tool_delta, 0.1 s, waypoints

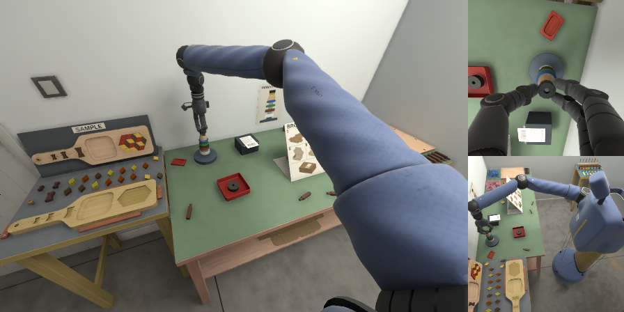R -173 506 844, 0 100 0, -38 0 93, 24, tips 0 -24 176, 15 22 178, -15 21 178. Base. Head -17 39. Camera 701, 0 63 77, 100 0 0

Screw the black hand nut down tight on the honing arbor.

R501500499499500536485t500503499i500497499m500497499 B500500500 E499495
